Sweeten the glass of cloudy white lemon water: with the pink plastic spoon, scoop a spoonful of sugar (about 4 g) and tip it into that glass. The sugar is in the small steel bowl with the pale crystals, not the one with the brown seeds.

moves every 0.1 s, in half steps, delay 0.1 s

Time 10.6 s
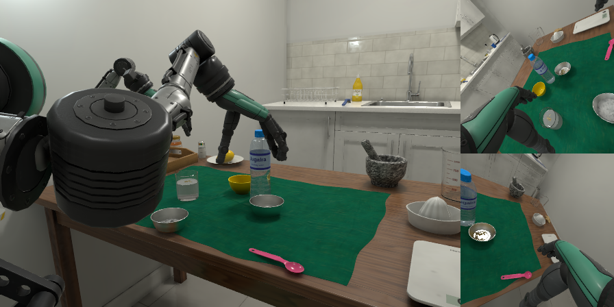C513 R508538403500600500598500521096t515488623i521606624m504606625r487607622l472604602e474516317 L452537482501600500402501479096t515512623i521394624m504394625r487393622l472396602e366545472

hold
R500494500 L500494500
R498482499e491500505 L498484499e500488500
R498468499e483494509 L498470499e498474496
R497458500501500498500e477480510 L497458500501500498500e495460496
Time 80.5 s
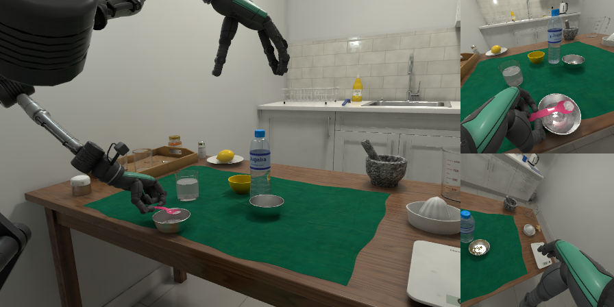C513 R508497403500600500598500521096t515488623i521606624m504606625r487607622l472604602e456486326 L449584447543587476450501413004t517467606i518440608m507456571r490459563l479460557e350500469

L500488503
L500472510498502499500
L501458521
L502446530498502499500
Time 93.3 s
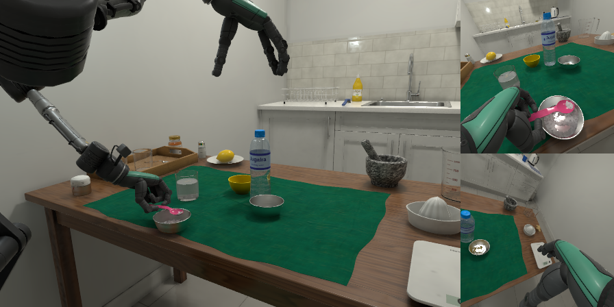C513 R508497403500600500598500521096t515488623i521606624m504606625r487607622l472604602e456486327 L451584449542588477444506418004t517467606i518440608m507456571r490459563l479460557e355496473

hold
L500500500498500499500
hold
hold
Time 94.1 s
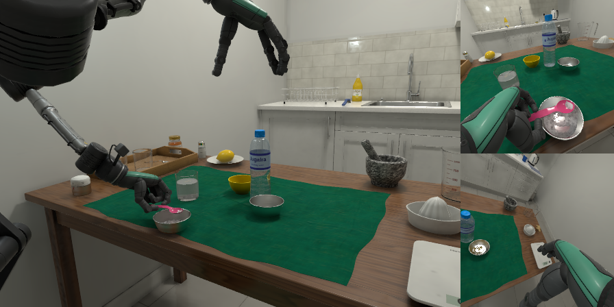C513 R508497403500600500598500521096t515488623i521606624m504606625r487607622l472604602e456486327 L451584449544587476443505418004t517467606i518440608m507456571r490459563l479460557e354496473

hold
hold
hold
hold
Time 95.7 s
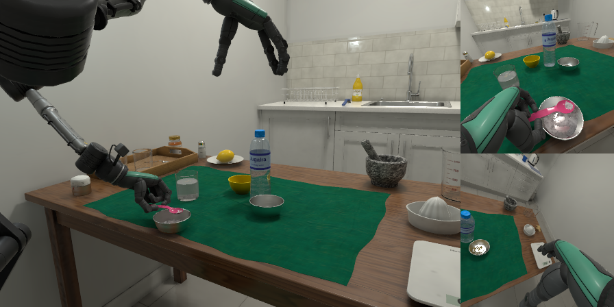C513 R508497403500600500598500521096t515488623i521606624m504606625r487607622l472604602e456486327 L451584449544587476443505418004t517467606i518440608m507456571r490459563l479460557e354496473

hold
hold
hold
hold
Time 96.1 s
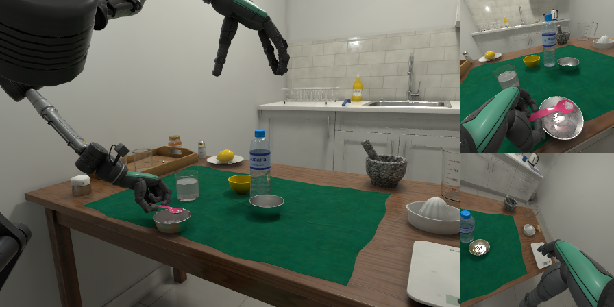C513 R508497403500600500598500521096t515488623i521606624m504606625r487607622l472604602e456486327 L451584449544587476443505418004t517467606i518440608m507456571r490459563l479460557e354496473

hold
hold
hold
hold
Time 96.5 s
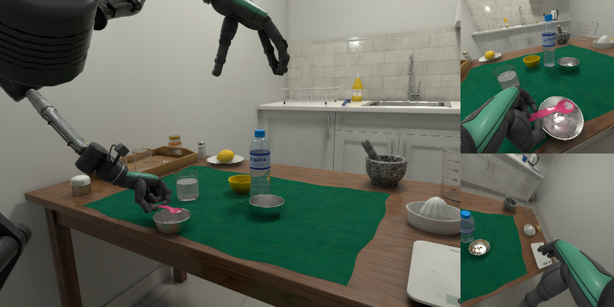C513 R508497403500600500598500521096t515488623i521606624m504606625r487607622l472604602e456486327 L451584449544587476443505418004t517467606i518440608m507456571r490459563l479460557e354496473

hold
hold
hold
hold
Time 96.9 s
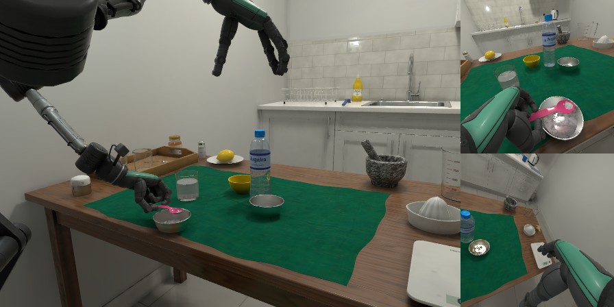C513 R508497403500600500598500521096t515488623i521606624m504606625r487607622l472604602e456486327 L451584449544587476443505418004t517467606i518440608m507456571r490459563l479460557e354496473

hold
hold
hold
hold
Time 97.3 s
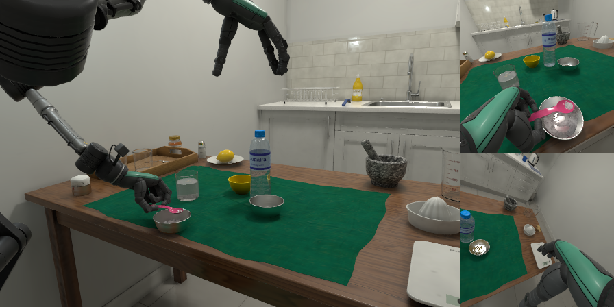C513 R508497403500600500598500521096t515488623i521606624m504606625r487607622l472604602e456486327 L451584449544587476443505418004t517467606i518440608m507456571r490459563l479460557e354496473

hold
hold
hold
hold
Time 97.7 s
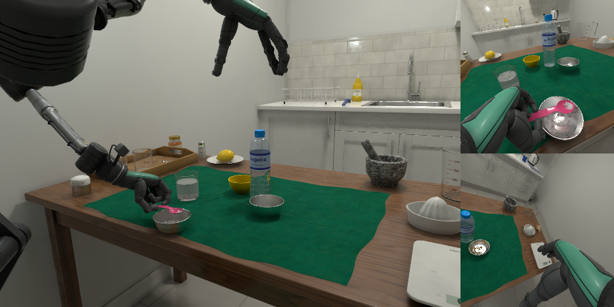C513 R508497403500600500598500521096t515488623i521606624m504606625r487607622l472604602e456486327 L451584449544587476443505418004t517467606i518440608m507456571r490459563l479460557e354496473

hold
hold
hold
hold
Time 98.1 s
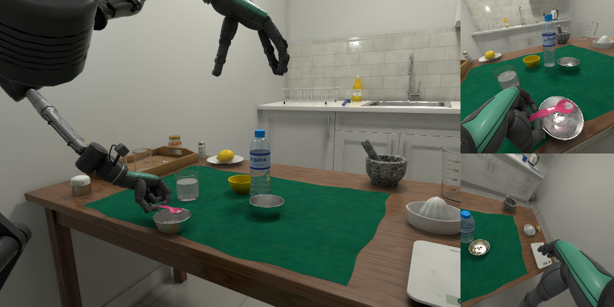C513 R508497403500600500598500521096t515488623i521606624m504606625r487607622l472604602e456486327 L451584449544587476443505418004t517467606i518440608m507456571r490459563l479460557e354496473

hold
hold
hold
hold
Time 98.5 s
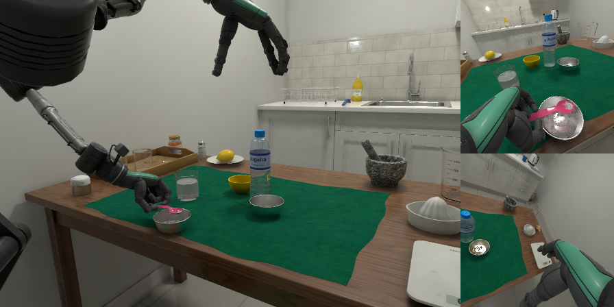C513 R508497403500600500598500521096t515488623i521606624m504606625r487607622l472604602e456486327 L451584449544587476443505418004t517467606i518440608m507456571r490459563l479460557e354496473

hold
hold
hold
hold
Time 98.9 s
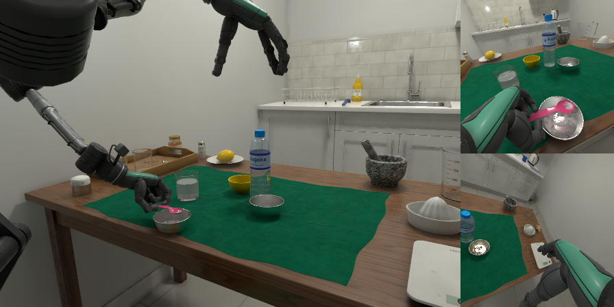C513 R508497403500600500598500521096t515488623i521606624m504606625r487607622l472604602e456486327 L451584449544587476443505418004t517467606i518440608m507456571r490459563l479460557e354496473

hold
hold
hold
hold
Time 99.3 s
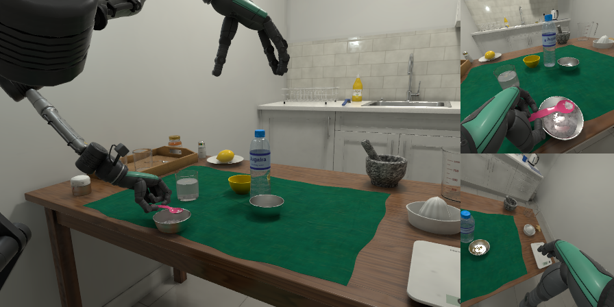C513 R508497403500600500598500521096t515488623i521606624m504606625r487607622l472604602e456486327 L451584449544587476443505418004t517467606i518440608m507456571r490459563l479460557e354496473

hold
hold
hold
hold
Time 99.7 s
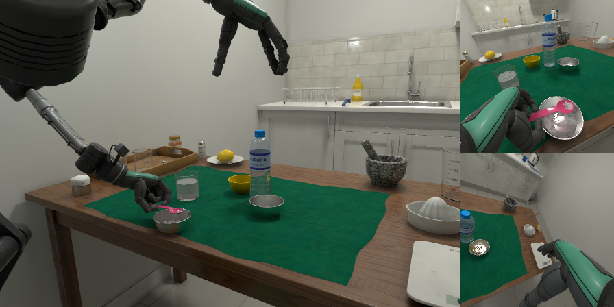C513 R508497403500600500598500521096t515488623i521606624m504606625r487607622l472604602e456486327 L451584449544587476443505418004t517467606i518440608m507456571r490459563l479460557e354496473

hold
hold
hold
hold
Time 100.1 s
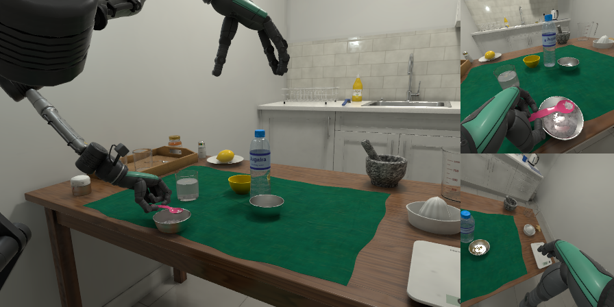C513 R508497403500600500598500521096t515488623i521606624m504606625r487607622l472604602e456486327 L451584449544587476443505418004t517467606i518440608m507456571r490459563l479460557e354496473

hold
hold
hold
hold
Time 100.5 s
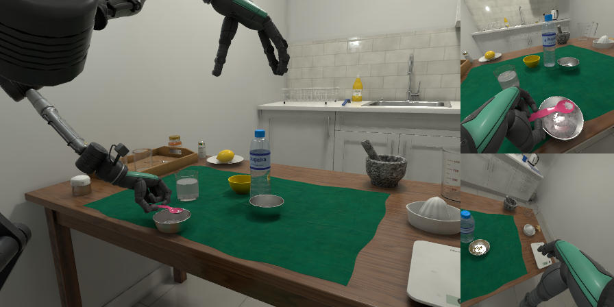C513 R508497403500600500598500521096t515488623i521606624m504606625r487607622l472604602e456486327 L451584449544587476443505418004t517467606i518440608m507456571r490459563l479460557e354496473

hold
hold
hold
L499486504
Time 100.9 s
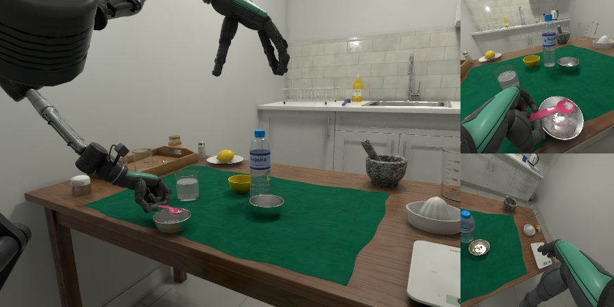C513 R508497403500600500598500521096t515488623i521606624m504606625r487607622l472604602e456486327 L451584449544587476443505418004t517467606i518440608m507456571r490459563l479460557e354496473

L500472510
L501458518
L502450527500502500500
L499444543497504500500
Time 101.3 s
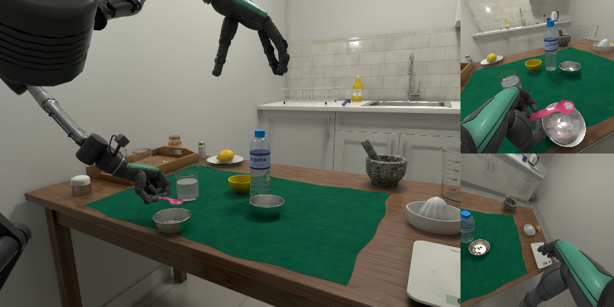C513 R508497403500600500598500521096t515488623i521606624m504606625r487607622l472604602e456486327 L451576453544587476443505418004t517467606i518440608m507456571r490459563l479460557e354488477

L500446558
L500462571494504501500
L501480580494504501500
L500492587496504499500
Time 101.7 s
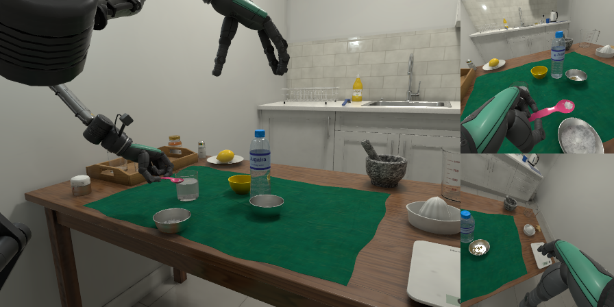C513 R508497403500600500598500521096t515488623i521606624m504606625r487607622l472604602e456486327 L451567467543586471441503420004t517467606i518440608m507456571r490459563l479460557e356473483

L498500587497504500500
L498502587496504502500
L499502588496504502500
L500502587496504499500
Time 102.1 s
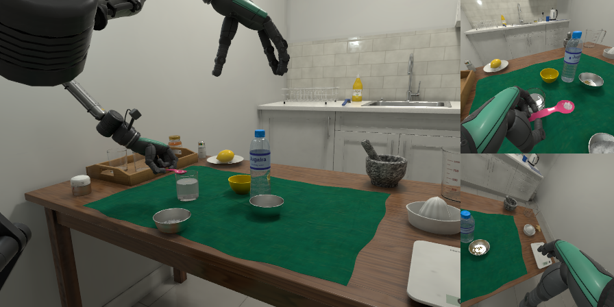C513 R508497403500600500598500521096t515488623i521606624m504606625r487607622l472604602e456486327 L451568484541585468439500421004t517467606i518440608m507456571r490459563l479460557e357468484

L499502586496504499500
L497504579496502502500
L498502570497502500500
L500500551497502500500
